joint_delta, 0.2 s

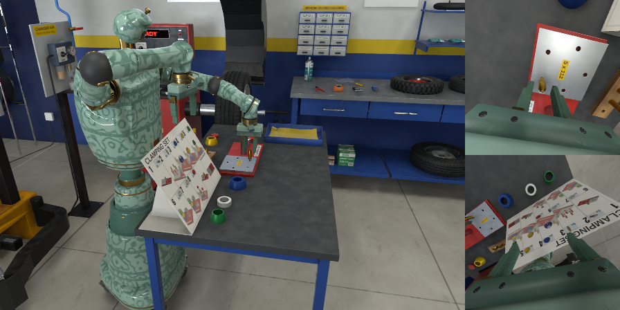R joints 136 51 -111 119 -97 108 -136, 379 -220 340, 0 0 -100, -26 -97 0, 95. L joints 78 19 -82 69 106 -103 -7, 554 113 85, 1 0 -100, -100 -1 -1, 34. Torso joints 370. Base. Camera 817 -1324 723, -21 88 -41, 97 23 -1

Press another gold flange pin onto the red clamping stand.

L510501501504515486509500
